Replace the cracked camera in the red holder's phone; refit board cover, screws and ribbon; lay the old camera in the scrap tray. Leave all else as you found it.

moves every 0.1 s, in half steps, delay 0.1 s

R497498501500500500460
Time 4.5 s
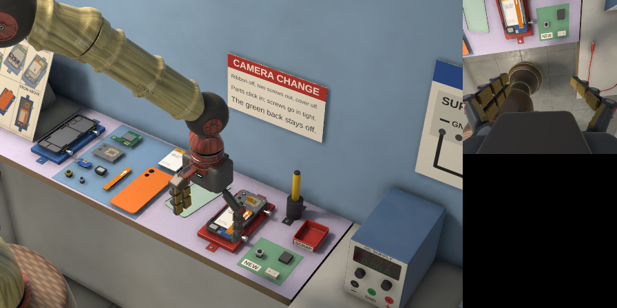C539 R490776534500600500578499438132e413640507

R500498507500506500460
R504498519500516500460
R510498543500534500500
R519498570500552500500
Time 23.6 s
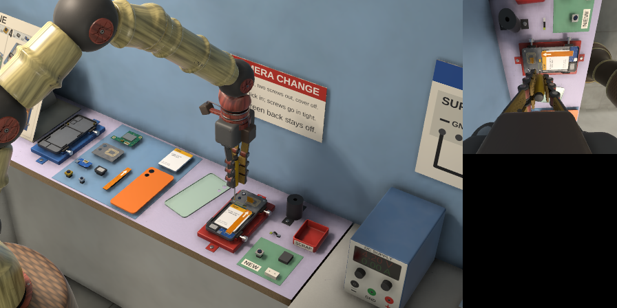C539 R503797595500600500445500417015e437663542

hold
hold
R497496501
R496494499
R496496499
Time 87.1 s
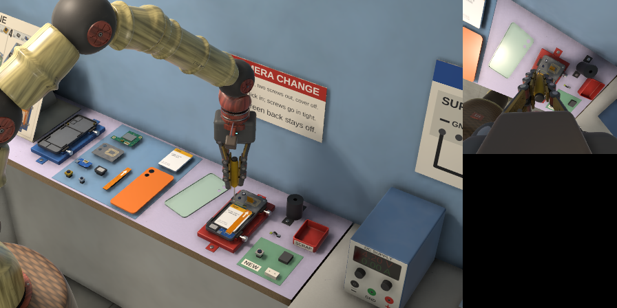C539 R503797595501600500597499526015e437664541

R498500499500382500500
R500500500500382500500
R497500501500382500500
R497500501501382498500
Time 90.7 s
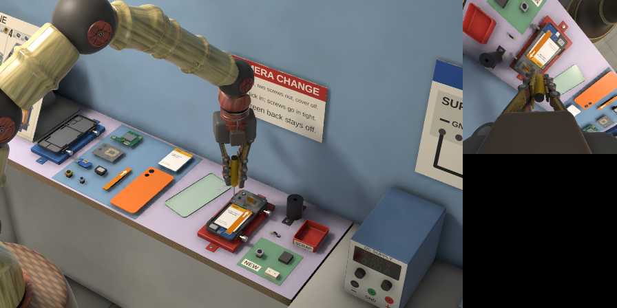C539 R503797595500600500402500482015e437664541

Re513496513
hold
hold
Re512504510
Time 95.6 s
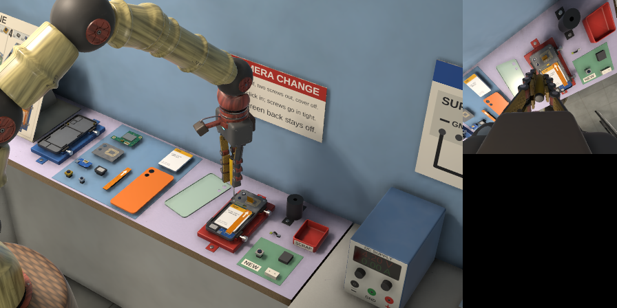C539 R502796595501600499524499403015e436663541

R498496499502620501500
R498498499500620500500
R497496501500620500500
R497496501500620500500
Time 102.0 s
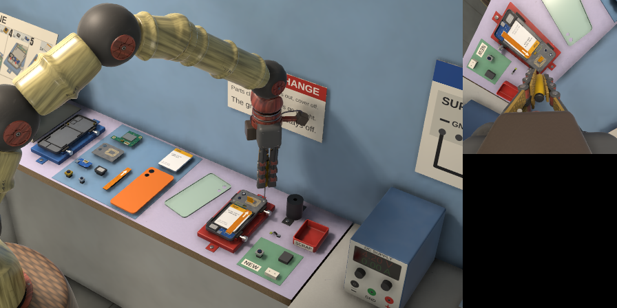C539 R521796595501600502515498599015e446670542

R498496496501618503500
R497498498501618503500
R497496498502620501500
R498496499502620501500
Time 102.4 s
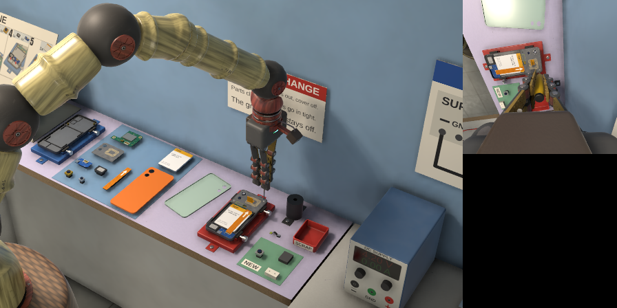C539 R521796595502600502585497552015e446670542

R497496498501620503500
R497498498501620503500
R498496499501620503500
R496496499501620503500
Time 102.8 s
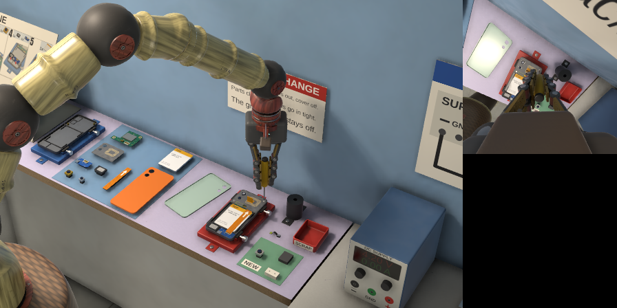C539 R521796594502600501598499478015e446670542

R496496499502620501500
R496496499502620501500
R496496499502620501500
R497496501501620503500
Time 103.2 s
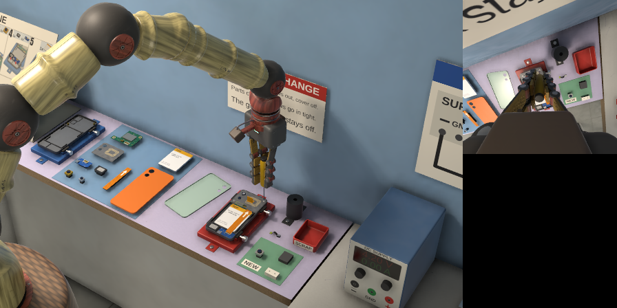C539 R520796595502600501545500411015e446670542

R497496501501620503500
R498496499502620501500
R498496499502620501500
R497496501503620502500
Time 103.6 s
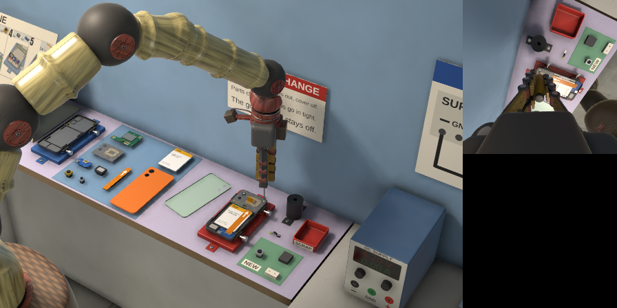C539 R520796595501600501460502408015e446670542

R497496501503620502500
R498496499502620501500
R498498499501612503500
R497502501502572501500
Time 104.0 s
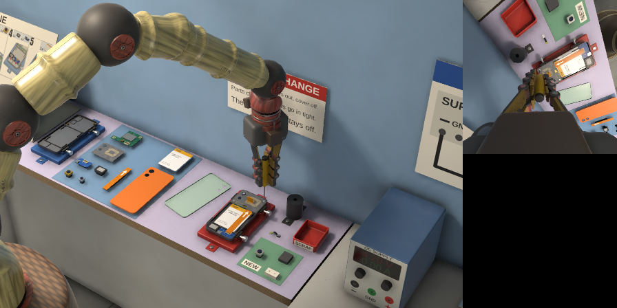C539 R520797595501600502403501478015e446670542

R498506499500528500500
hold
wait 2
R497498498
R497494498
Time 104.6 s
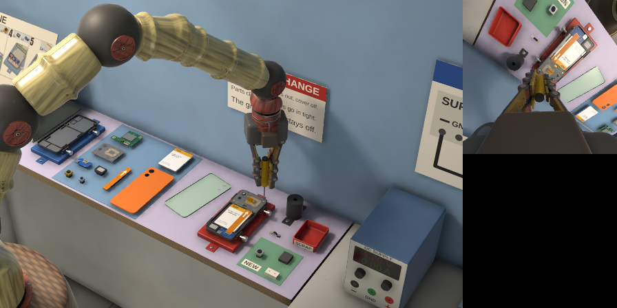C539 R520797595501600502401501483015e447671542

R497498498
R498500499
hold
R498498499
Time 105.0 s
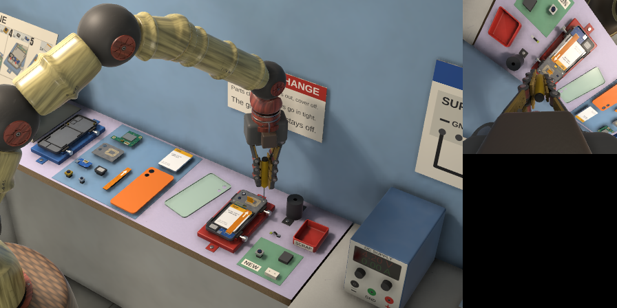C539 R520797595501600502401501483015e447671542

hold
hold
R497498498498452499500
R497500498499404497500
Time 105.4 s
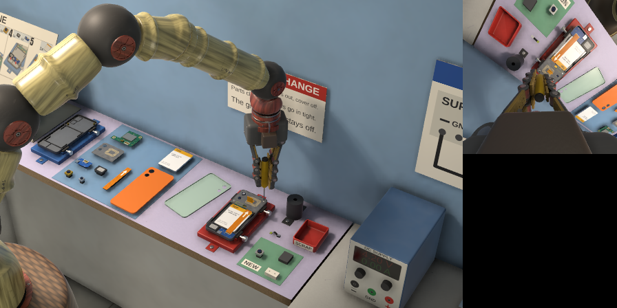C539 R520797595501600502402501479015e447671542

R497500498499386497500
R498500499498384499500
R498500499498384499500
R498500499499384497500
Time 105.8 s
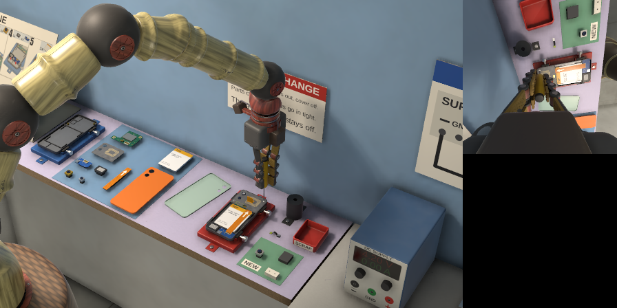C539 R520797595501600501450502414015e447671542

R498500496499382497500
R498500499499382497500
R498500499499384497500
R498500499499384497500
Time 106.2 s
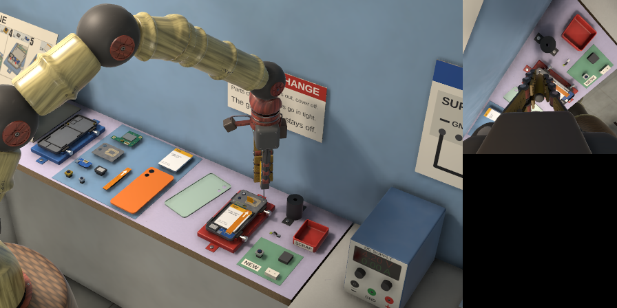C539 R520797595501600501532501405015e446671542

R498500499499384497500
R498500499499384497500
R498500499498382496500
R498500499498382496500
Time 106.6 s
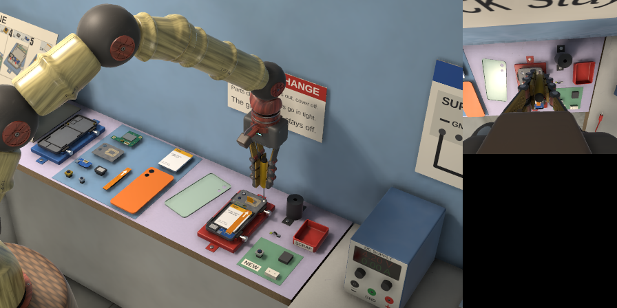C539 R521797594502600502596499473015e446671542

R498500499499384497500
R498500499498384499500
R498500499499384497500
R498500499499382497500
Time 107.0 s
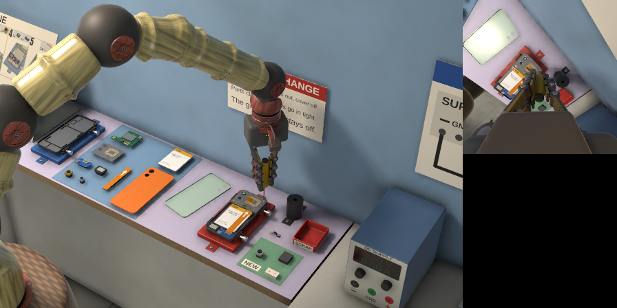C539 R521797595501600502584498554015e447671542

R498500499499382497500
R497500501498384496500
R497500501498384496500
R497500501499388497500
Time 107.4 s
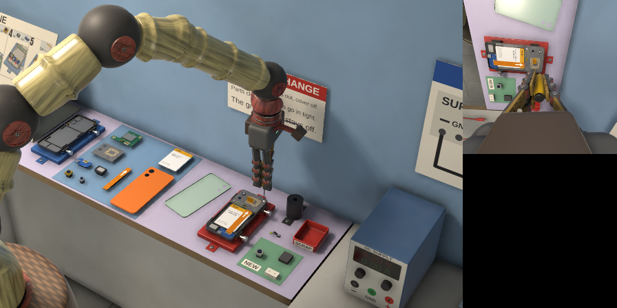C539 R521797595502600501514498599015e447671542

R498500499501414498500
R498498499501446498500
R498494499501476498500
R498490499500500500500
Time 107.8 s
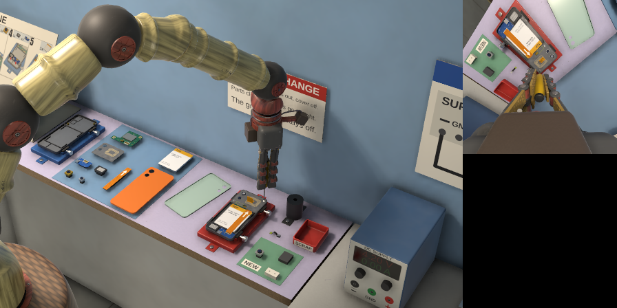C539 R521797595501600502470498595015e447671542

R498490499500548500500
R497492498500594500500
R495496497502616501500
R497496498501618503500
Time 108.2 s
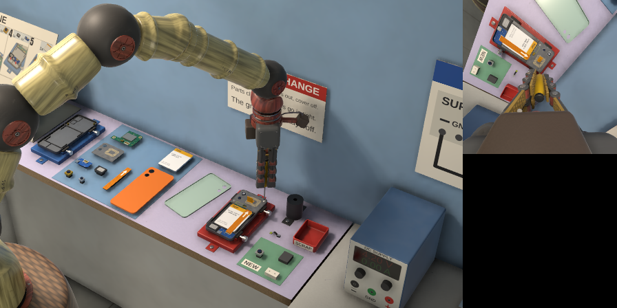C539 R521796595502600502525498597015e446670541

R498496499501620503500
R498496499501620503500
R497498498502620501500
R497496498502620501500
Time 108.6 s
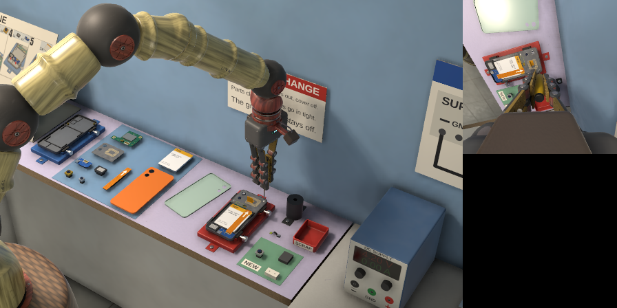C539 R521796595502600502590498543015e446670542

R497496498502620501500
R497496498501620503500
R496496499502620504500
R497496501502620501500
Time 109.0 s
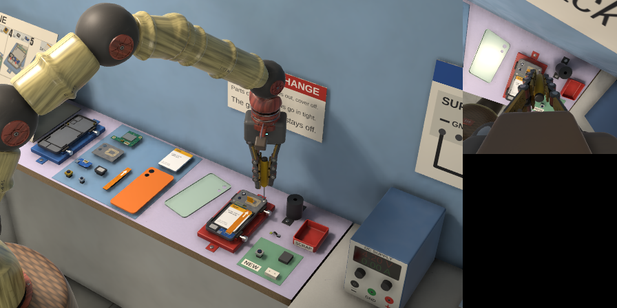C539 R520796594502600501595499467015e446670542

R498496499502620501500
R496496499501620503500
R496496499502620504500
R497498501502620501500
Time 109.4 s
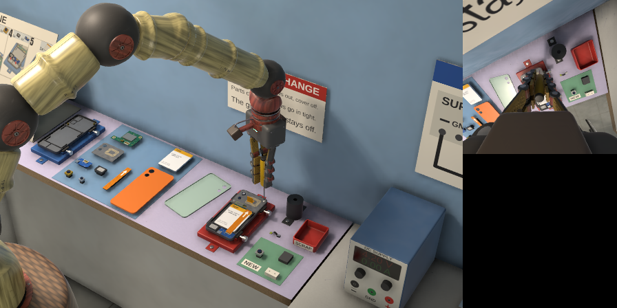C539 R520796595501600501535501406015e446670542

R498496499502620501500
R497496501502620501500
R497496501501620503500
R497496501501620503500
